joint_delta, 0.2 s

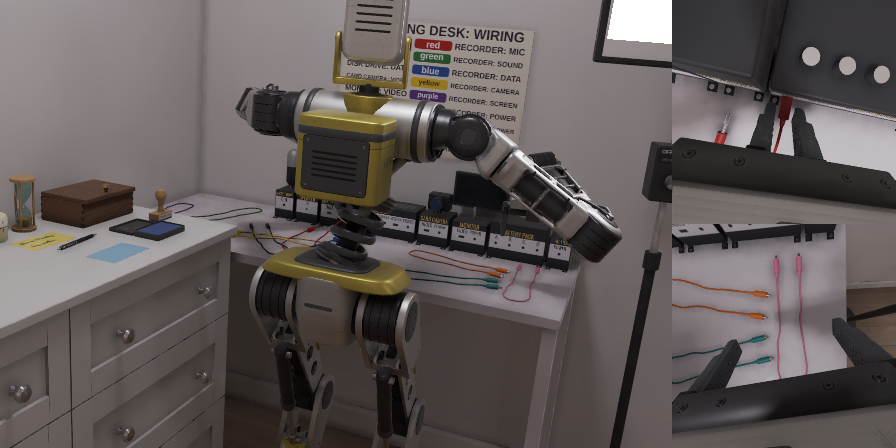R joints -8 58 6 132 53 -82 23, 385 -321 882, 46 8 -88, 17 -99 0, 110. L joints 86 39 -114 81 68 -47 56, 583 234 801, 42 0 -91, -1 -100 -1, 21. Torso joints 389. Base. Camera -1416 -510 1346, 90 35 -26, 38 -92 8

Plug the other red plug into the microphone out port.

R499499499501498501501500 L551553485585507481493503 T501 B500500500
